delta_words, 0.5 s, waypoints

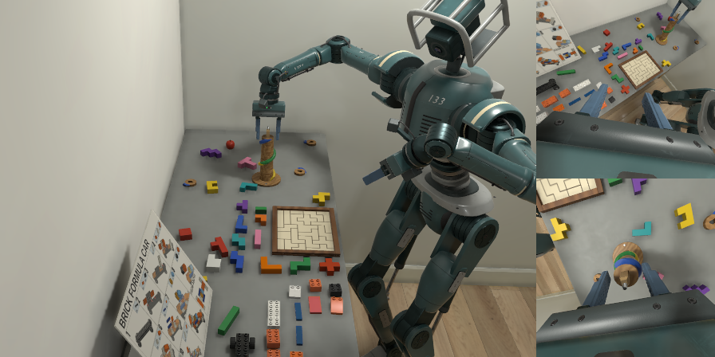R 30 958 1948, 0 98 -18, -100 0 2, 56. L 289 741 1312, -50 71 50, 71 0 70, 62. Base. Camera 1135, 2 50 87, 100 -3 0

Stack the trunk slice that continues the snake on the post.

R up 27 away 9 tipnear 2 cw 9 open 6 L right 0 B500500500
